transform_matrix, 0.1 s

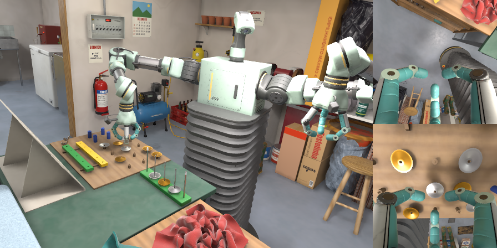R 365 -335 877, 0 0 -100, -69 -72 0, 42, tips 0 -29 133, 25 15 133, -25 14 133. L 324 421 1118, 0 0 -100, 64 -77 0, 31, tips 0 23 132, 20 -12 133, -20 -12 133. Base. Camera 1163 464 1410, -80 -49 -36, -54 84 8
right matrix: 0.721 -0.693 0.003 0.365 -0.693 -0.721 -0.002 -0.335 0.004 -0.001 -1.000 0.877; gripper: 0.042; thumb: 0.000 -0.029 0.133; index: 0.025 0.015 0.133; middle: -0.025 0.014 0.133
left matrix: 0.769 0.639 -0.002 0.324 0.639 -0.769 0.004 0.421 0.002 -0.004 -1.000 1.118; gripper: 0.031; thumb: 0.000 0.023 0.132; index: 0.020 -0.012 0.133; middle: -0.020 -0.012 0.133
base: 0.000 0.000 0.000

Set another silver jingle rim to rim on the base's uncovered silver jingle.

right matrix: 0.721 -0.693 0.004 0.366 -0.693 -0.721 -0.002 -0.335 0.004 -0.001 -1.000 0.867; index: 0.026 0.014 0.133
left matrix: 0.769 0.639 -0.001 0.324 0.639 -0.769 0.004 0.421 0.002 -0.004 -1.000 1.118
